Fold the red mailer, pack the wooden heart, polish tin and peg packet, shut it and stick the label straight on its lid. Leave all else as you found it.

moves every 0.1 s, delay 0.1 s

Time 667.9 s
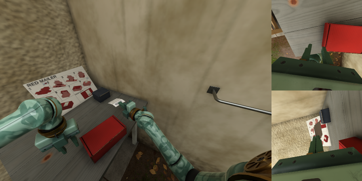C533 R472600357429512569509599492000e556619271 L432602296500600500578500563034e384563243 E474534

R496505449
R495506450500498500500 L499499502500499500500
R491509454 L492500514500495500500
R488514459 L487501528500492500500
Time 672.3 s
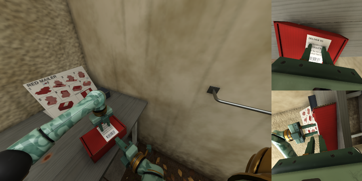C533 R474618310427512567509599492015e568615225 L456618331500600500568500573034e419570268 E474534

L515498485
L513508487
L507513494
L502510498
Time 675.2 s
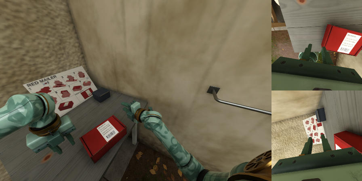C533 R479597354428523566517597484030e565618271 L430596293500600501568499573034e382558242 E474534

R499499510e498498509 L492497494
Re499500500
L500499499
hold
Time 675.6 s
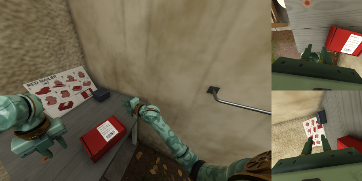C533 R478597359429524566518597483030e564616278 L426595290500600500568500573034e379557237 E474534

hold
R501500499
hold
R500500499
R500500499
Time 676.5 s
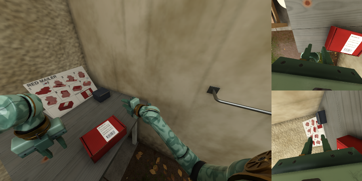C533 R479597358429524566518597483030e564616277 L426595290500600500568500573034e379556237 E474534

hold
hold
hold
hold
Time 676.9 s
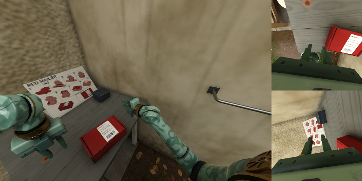C533 R479597358429524566518597483030e564616277 L426595290500600500568500573034e379556237 E474534

done
